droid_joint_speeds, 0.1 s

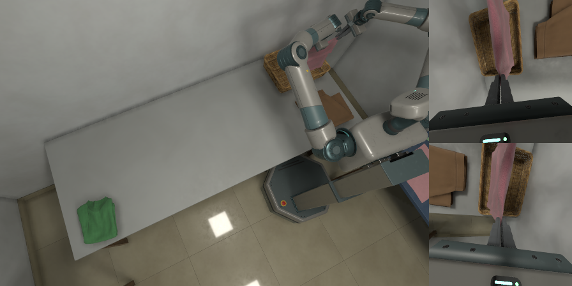R joints 117 39 -111 95 99 -74 -42, 696 -234 367, 26 2 -97, 96 9 26, 4. L joints 118 12 -111 89 103 -74 -12, 673 6 367, 26 3 -97, -96 -9 -26, 4. Torso joints 775. Base. Camera -66 857 1519, 30 -14 -94, -34 -94 3

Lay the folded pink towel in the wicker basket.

[-0.10, -0.03, -0.05, 0.01, -0.09, 0.11, 0.05, 1.00, -0.05, 0.00, -0.13, 0.02, -0.05, 0.15, 0.02, 1.00, -0.001, 0.000, 0.000, 0.00]
